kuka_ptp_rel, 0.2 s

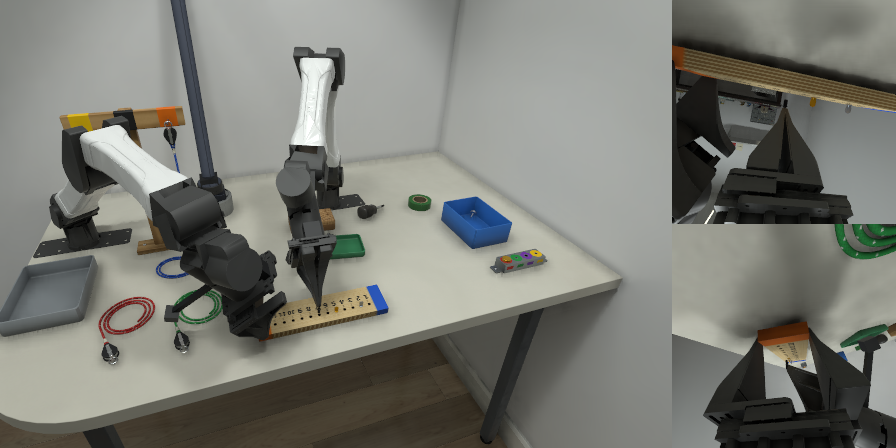R joints 34 55 50 59 57 -47, 462 48 22, -10 59 -80, -99 3 14, 59. L joints 26 9 129 -11 109 14, 471 152 49, 82 -4 -57, 4 100 -1, 1. Camera 983 15 536, -81 27 -53, 31 95 0

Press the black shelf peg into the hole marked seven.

R: GRIP(49.4)
L: PTP_REL {A1 0.03, A2 0.02, A3 -0.22, A4 1.10, A5 0.02, A6 0.00}
L: GRIP(0.0)
